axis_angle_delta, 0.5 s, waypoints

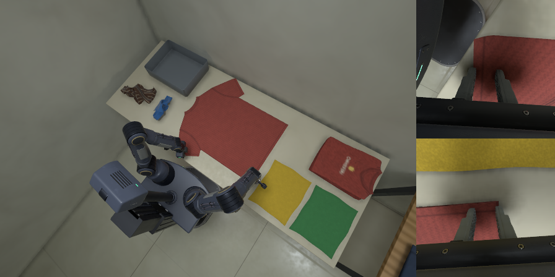R 373 -358 17, 0 0 -100, -100 0 0, 30. L 264 120 16, -1 0 -100, 86 51 -1, 30. Base. Camera 198 -352 1341, 18 28 -94, 58 -80 -13

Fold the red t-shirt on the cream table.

right position: -0.1 0.0 -0.2; rotation: -0.47 0.08 0.88 0.5
left position: 0.0 0.0 -0.4; rotation: -0.22 -0.15 -0.96 0.5
